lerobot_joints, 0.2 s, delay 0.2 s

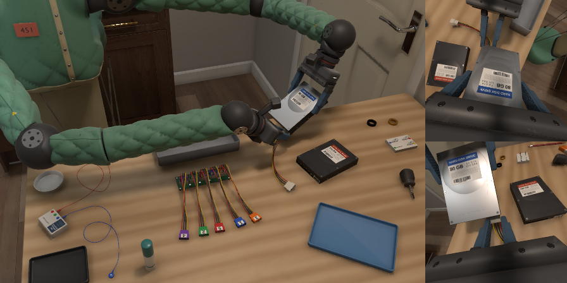R joints 68 -16 -81 69 -96 46 -25, 625 603 65, -13 78 -61, 99 17 0, 22. L joints -20 75 31 102 -78 96 -73, 571 696 127, 7 -42 -91, -99 -17 0, 102. Torso joints 617. Camera 1407 99 863, -69 25 -67, 34 94 0
{"right_j1.pos": 68.1, "right_j2.pos": -16.2, "right_j3.pos": -80.7, "right_j4.pos": 69.2, "right_j5.pos": -96.4, "right_j6.pos": 46.5, "right_j7.pos": -24.5, "right_grip.pos": 20, "left_j1.pos": -19.9, "left_j2.pos": 74.9, "left_j3.pos": 31.3, "left_j4.pos": 101.8, "left_j5.pos": -78.0, "left_j6.pos": 95.9, "left_j7.pos": -72.7, "left_grip.pos": 93, "t1.pos": 617.2}

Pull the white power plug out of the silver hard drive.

{"right_j1.pos": 68.4, "right_j2.pos": -15.1, "right_j3.pos": -81.4, "right_j4.pos": 70.1, "right_j5.pos": -96.8, "right_j6.pos": 47.5, "right_j7.pos": -23.8, "right_grip.pos": 1, "left_j1.pos": -19.9, "left_j2.pos": 74.5, "left_j3.pos": 32.6, "left_j4.pos": 101.9, "left_j5.pos": -79.0, "left_j6.pos": 96.1, "left_j7.pos": -72.0, "left_grip.pos": 83, "t1.pos": 617.4}
